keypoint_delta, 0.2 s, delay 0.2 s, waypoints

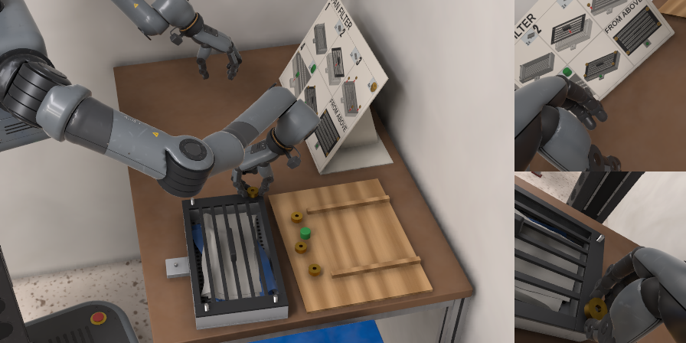R -22 1245 1353, 0 100 -1, -99 0 13, 17, tips 17 27 122, 25 63 124, 6 58 123, -13 40 65. L -110 1153 1695, -2 100 1, -99 -2 -11, 46, tips 17 -16 124, 26 -78 125, 6 -78 125, -15 -78 121. Base. Camera 1307, -1 66 75, 100 1 0

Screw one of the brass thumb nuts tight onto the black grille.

R500499500473501488524501512t504531489i499482494m500486494r500500496 L499499499496501500505501501t500501500i500500500m500500499r500500500 B500500500
